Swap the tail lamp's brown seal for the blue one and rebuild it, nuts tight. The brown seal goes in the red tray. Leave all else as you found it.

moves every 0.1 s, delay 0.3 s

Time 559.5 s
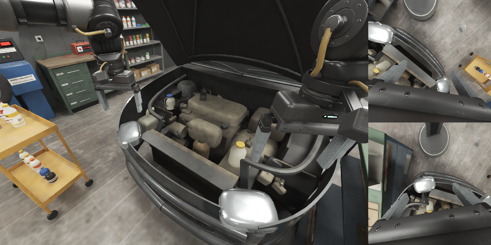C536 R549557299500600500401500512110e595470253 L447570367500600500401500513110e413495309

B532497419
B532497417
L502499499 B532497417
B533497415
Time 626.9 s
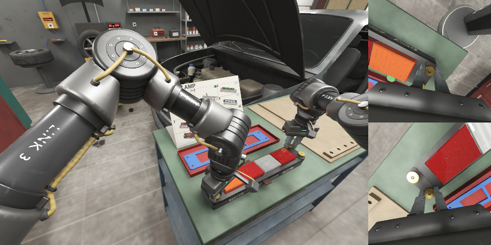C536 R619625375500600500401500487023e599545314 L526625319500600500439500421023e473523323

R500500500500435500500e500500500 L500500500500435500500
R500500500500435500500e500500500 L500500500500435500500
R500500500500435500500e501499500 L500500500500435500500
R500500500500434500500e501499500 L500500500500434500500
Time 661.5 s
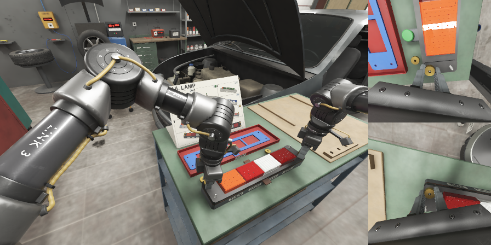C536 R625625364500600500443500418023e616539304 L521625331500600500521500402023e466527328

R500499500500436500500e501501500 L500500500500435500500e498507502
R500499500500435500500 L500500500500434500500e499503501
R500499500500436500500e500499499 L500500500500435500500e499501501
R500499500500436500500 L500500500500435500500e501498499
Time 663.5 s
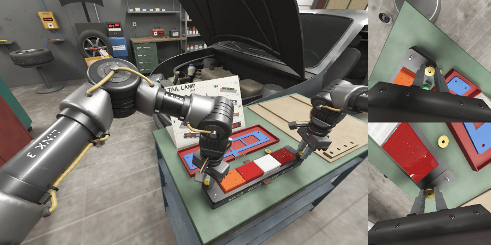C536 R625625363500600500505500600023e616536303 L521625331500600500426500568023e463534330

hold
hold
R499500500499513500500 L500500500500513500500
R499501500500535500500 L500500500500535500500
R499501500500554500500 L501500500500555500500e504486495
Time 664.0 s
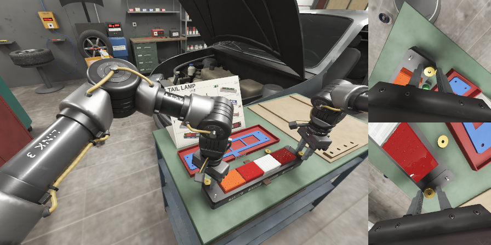C536 R625625364500600500505500600034e616536303 L521625331500600500427500568034e463534331

R500500499500563500500 L500500500500564500500
R500500499500565500500 L500499500500565500500
R501500499500565500500 L500499500500565500500e506484493
R500500500500565500500 L500500500500565500500
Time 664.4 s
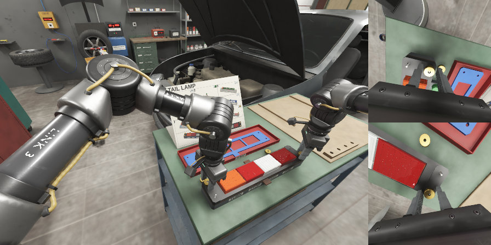C536 R625625364500600500550500587034e617538303 L521625331500600500466500594034e464532330

R500500500500565500500e500504501 L500500500500565500500
R500500500500565500500e500500500 L500500500500565500500
R499499499500565500500e500499500 L500499500500565500500
R499499500500565500500e499498500 L499500499500565500500
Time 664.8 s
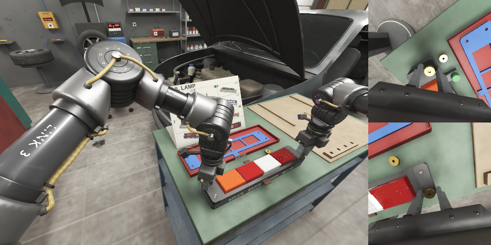C536 R625625364500600500598500520034e617543304 L521626331500600500548500588034e466526327

R499499500500565500500 L499499499500564500500e504491494
R500500500500564500500e500499500 L500499500500564500500
R500500500500565500500e500500500 L500500501500565500500e500500500
R500500500500565500500e500499500 L500500501500566500500
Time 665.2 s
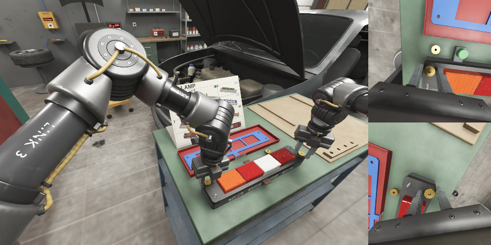C536 R625625364500600500580500440034e617542304 L521625331500600500598500522034e469521324

R500500500500566500500e499500500 L500500500500566499500e496503503
R499499500500566500500 L500499500500566499500
R500500499500565500500e499500500 L500500499500565500500e498502502
R499500499500566500500e499498500 L500500500500565500500e500502501
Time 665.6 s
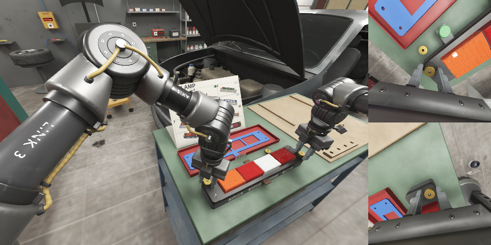C536 R625625364500600500508500400034e617543304 L521625331500600500581500442034e469520323

R500500499500565500500e499497500 L500500500500565500500e499501501
R499499500500565500500e499500501 L500500500500565500500e499502501
R500499500500565500500e499501501 L499500500500565500500
R500500500500565500500e499500501 L500500500500565500500e500502501
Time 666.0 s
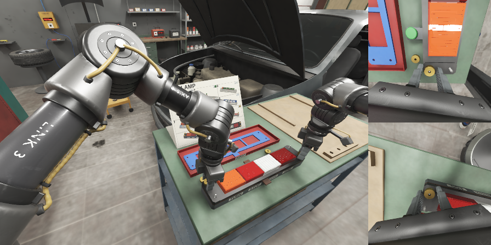C536 R624625363500600500431500428034e617542304 L521625331500600500511500401034e469520323

R500500500500565500500e500500500 L500499500500565500500
R500500500500565500500e500501500 L500500500500565500500e500502501
R500500500500566500500e500501500 L499500500500566500500
R500499499500552500500 L500500500500552500500
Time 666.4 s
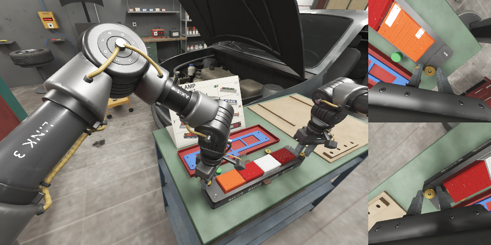C536 R625625364500600500400500504034e617542304 L521625331500600500433500426034e469519323

R499499499500529500500 L500499500500530500500
R500499499500510500500
hold
hold
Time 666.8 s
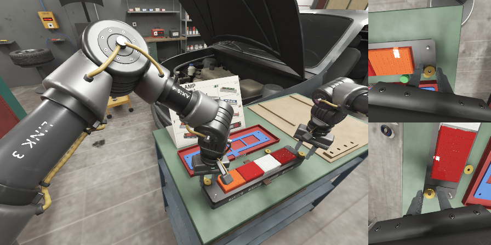C536 R625625363500600500430500571034e617543304 L521625331500600500400500492034e470518322

R499500500500500500466 L499500500500499500466
R499500500
hold
hold
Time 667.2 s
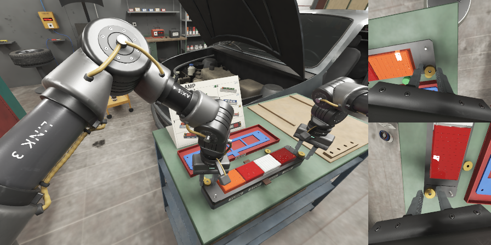C536 R625625363500600500433500574034e617543304 L521625331500600500400500497034e470518322

R500500500500496500500 L500500500500496500500
R500500500500476500500 L500500500500477500500
R500500500500454500500 L500500500500455500500
R500500500500439500500e499487498 L500500500500440500500
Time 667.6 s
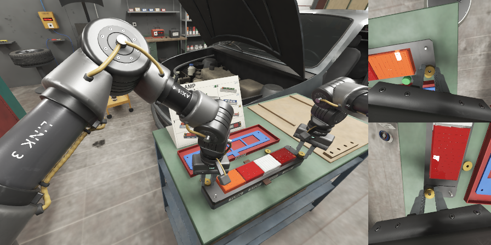C536 R624625363500600500433500574023e617543304 L521625331500600500400500496023e470518322

R500500500500436500500 L500500500500435500500
R500500500500435500500 L500500500500434500500
R500500500500435500500e500498500 L500500500500435500500
R500500500500435500500 L500500500500435500500
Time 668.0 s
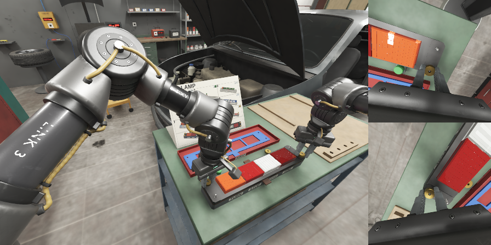C536 R625625363500600500403500525023e617541304 L521625331500600500418500443023e469521324

R499500500500434500500e501502500 L500500500500434500500
R499500500500435500500 L501500500500435500500
R499500500500435500500e501503500 L501500500500435500500
R499500500500435500500 L501500500500435500500
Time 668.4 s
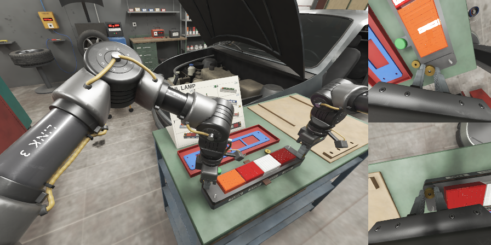C536 R625625363500600500417500444023e617539303 L521625331500600500490500401023e466527327

R499500500500435500500e500502500 L500500500500435500500e497511504
R499500500500435500500e500501501 L500500500500435500500e499504501
R499500499500435500500 L500500500500435500500e500500500
R499500499500435500500e500500500 L500500501500435500500e502497499
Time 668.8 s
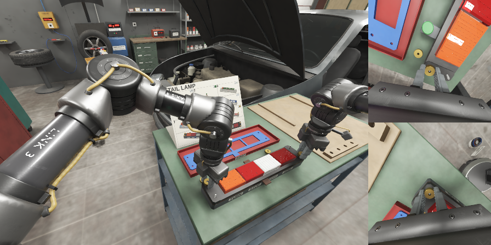C536 R625625364500600500487500401023e617538303 L521625331500600500567500426023e464532330

R499500499500435500500e501502500 L500500501500435500500
R499500499500435500500e500504501 L500500501501435500500e500499500
R499500499500435500500 L500500501500435500500e500501500
R499500499500435500500e499500500 L500500501500435500500e502496499
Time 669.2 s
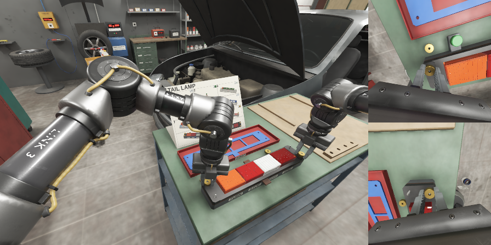C536 R625625364500600500566500424023e617538303 L521625331500600500600500501023e464533330

R499500499500435500500e501502500 L500500500500434500500
R499500499500436500500 L499500500500435500500e502498499
R499500499500435500500e500500500 L499500500500435500500
R500500499500435500500e499502501 L499500500500436500500e502498499
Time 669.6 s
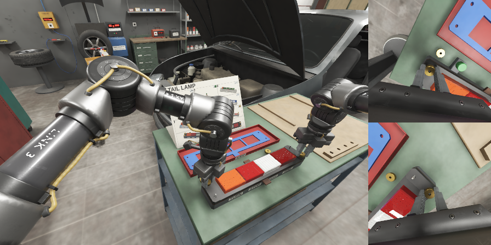C536 R625625364500600500600500499023e617538304 L521625331500600500565500576023e464533330

R500500499500435500500 L499500500500435500500e500500500
R500500499500435500500e500499500 L499500500500435500500
R500500500500439500500 L499500500500438500500e500504501
R500500500500459500500 L499500500500458500500
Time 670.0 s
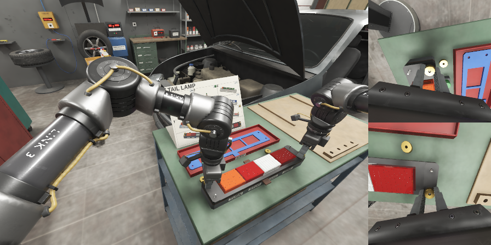C536 R624625363500600500567500574023e617538303 L521625331500600500487500599023e463534330

R500500500500481500500 L499500500500481500500
hold
hold
hold
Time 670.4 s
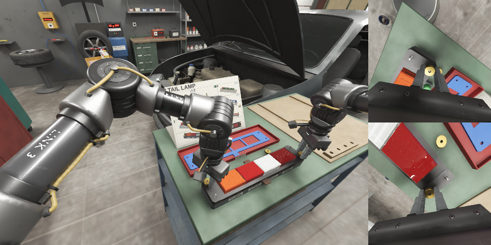C536 R624625364500600500507500600023e616537304 L521625331500600500428500569023e463534331

R500500500500500500511 L500500499500500500511
hold
hold
hold
R500500500500513500500 L500500500500513500500
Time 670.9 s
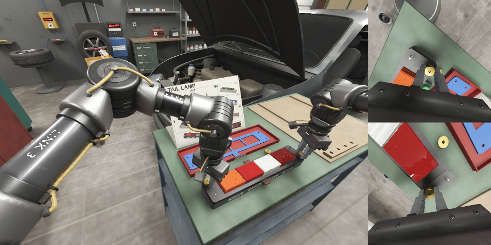C536 R624625363500600500505500600027e616537303 L521625331500600500426500568023e463534331

R500500500500535500500 L500500500500536500500
R500500499500555500500 L500500500500555500500e505487495
R500500499500563500500 L500500500500563500500
R500499499500565500500 L499499500500565500500
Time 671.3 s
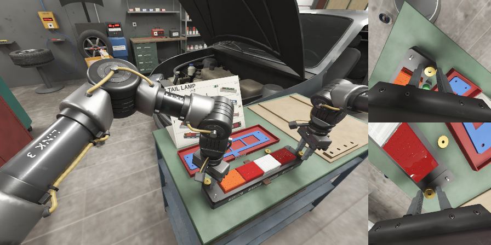C536 R625625364500600500509500600034e616537304 L521625331500600500429500570034e463534331

R500500500500565500500 L499499500500565500500e504485494
R499499500500566500500e500504501 L499499500500566500500
R499500500499565500500e498500501 L500500500500565500500
R500499500499565500500 L501500499500565500500
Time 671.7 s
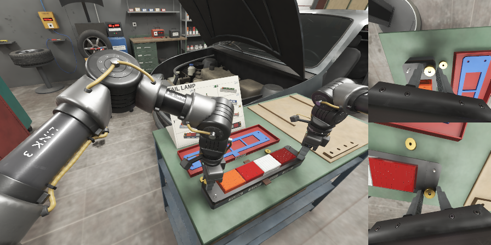C536 R625625363500600500574500567034e617541304 L521625331500600500496500600034e465530329

R500500500500565500500e500500500 L500500500500565500500
R500500500500565499500e501498499 L500500500500565500500
R500500499500565499500e501496499 L500500500500565500500
R499499500500565500500 L500499499500565500500e503492495
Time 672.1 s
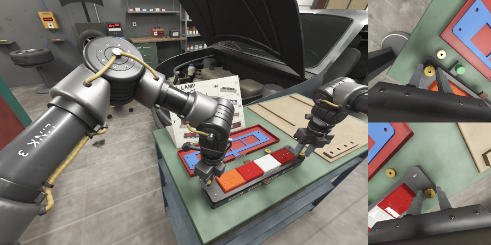C536 R625625364499600500597500478034e617543304 L521625331500600500580500561034e468523325

R500500500500565500500e500500500 L499499500500565500500e499499500
R500500500500566500500 L499500500500566500500
R499500500500565500500e500498500 L500500501500565499500e499501501
R499500500500565500500e500500500 L500500500500565500500
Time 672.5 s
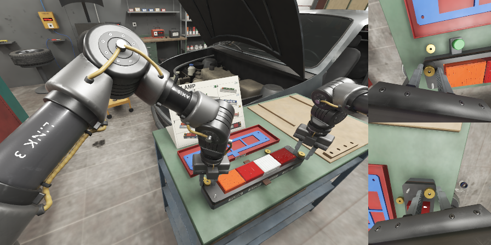C536 R624625363500600500557500418034e617542304 L521625331500600500600500491034e470520323

R500500499500565500500e499497500 L500500500500565500500e498503502
R500499500500565500500e499497500 L500499500500565500500
R500500500500566500500 L500500500500565500500e497504503
R499499500500566500500e500501500 L499500500500566500500e498501501
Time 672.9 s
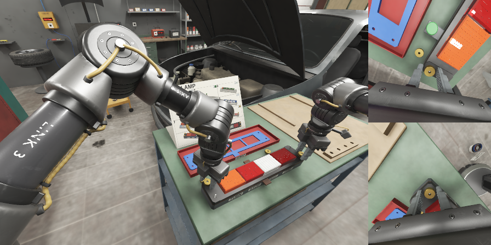C536 R625625363500600500476500403034e618543304 L521625331500600500559500420034e469519323

R500500499500565500500e500501500 L499500499500566500500e498502502
R500500499500565500500e500498500 L500500500500565500500e501499499
R500500500500566500500 L500499500500565500500e501498499
R500500500500566500500e500500500 L500500500500566500500e501501500
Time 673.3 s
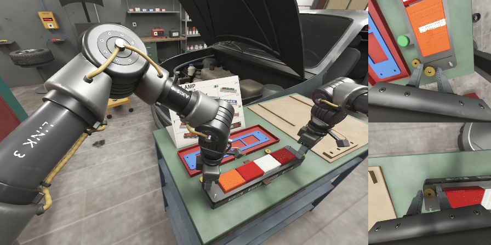C536 R625625364500600500411500454034e617543304 L521625331500600500479500402034e469520323

R500500500500565500500 L500500500500566500500e501499499
R500499499500552500500 L500500500500553500500
R499499500500530500500 L499500500500529500500
hold
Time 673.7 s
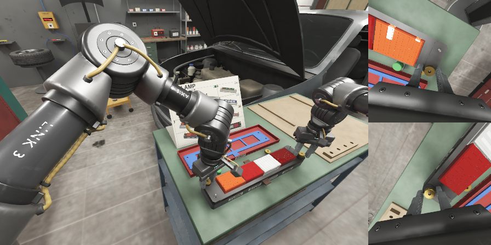C536 R625625364500600500406500535034e617543304 L521625331500600500413500451034e469519323

hold
R500500500 L500500500500500500500
hold
hold
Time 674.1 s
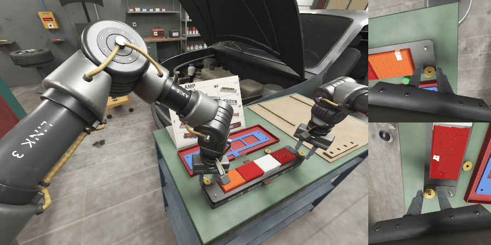C536 R625625363500600500433500575034e617544304 L521625331500600500400500496034e469518323

R500500499500500500466 L500499499500500500466
hold
hold
L500500500
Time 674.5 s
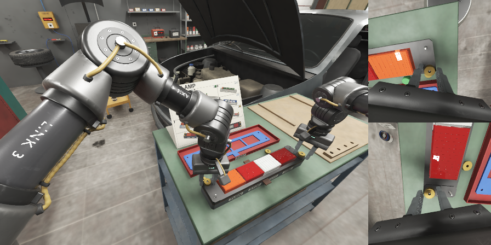C536 R625625363500600500433500574034e617544304 L521625331500600500400500496034e470518322

R500500500500496500500 L500500500500496500500
R500500500500476500500 L500500500500476500500
R500500500500454500500 L500500500500454500500
R500500500500439500500e499486498 L500500500500440500500
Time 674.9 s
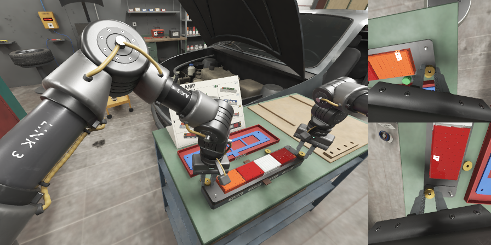C536 R625625363500600500433500574023e618544304 L521625331500600500400500496023e470518322

R500500500500435500500 L500500500500435500500
R500500500500435500500 L500500500500435500500
R500500500500435500500e499493499 L500500500500434500500
R500500500500435500500e500499500 L500500500500435500500
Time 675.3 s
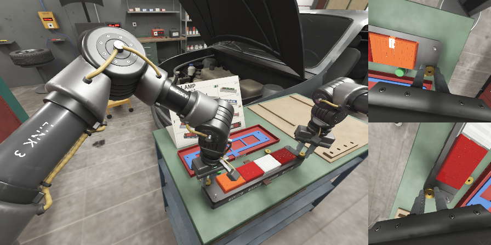C536 R625625363500600500406500535023e617542304 L521625331500600500413500451023e468521325

R500500500500435500500 L500500500500434499500
R500500500500434500500e500500500 L500500500500434499500
R500500500500435500500e500501500 L500500500500435499500
R500500500500434500500 L500500500500435500500
